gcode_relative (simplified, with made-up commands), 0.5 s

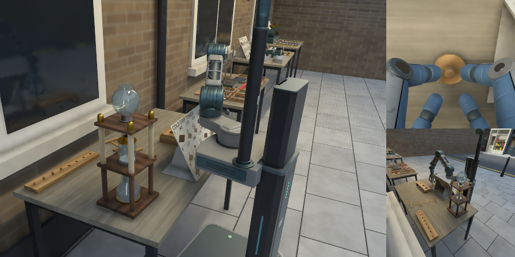R 371 -379 74, 0 0 -100, 58 81 0, 40, tips 0 -29 158, 30 0 157, 0 29 158, -30 0 157. Base. Camera -442 1252 835, 46 -80 -39, -85 -52 6

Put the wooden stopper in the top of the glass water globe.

G91 G1 X-0.7 Y-0.9 Z-36.2 A0.0 B0.0 C0.0 S40.2
